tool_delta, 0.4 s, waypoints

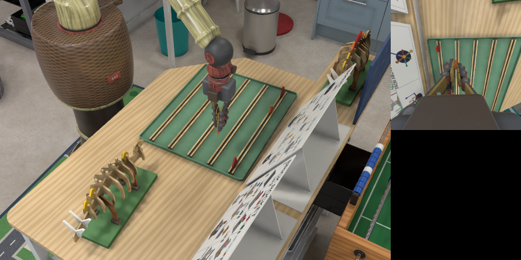R 44 1013 1046, 1 100 0, -88 1 48, 5. Base. Camera 1171, -2 71 71, 100 3 0

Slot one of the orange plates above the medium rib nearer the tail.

R626561457499501498495 B500500500
